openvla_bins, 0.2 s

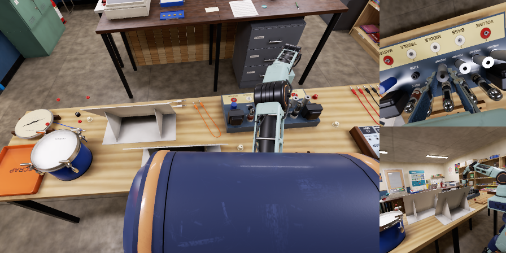R 448 -153 1064, 8 57 82, 100 -9 -3, 30. Base. Camera 945, -6 -57 -82

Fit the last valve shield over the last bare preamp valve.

128 130 130 128 128 128 40 128 128 128
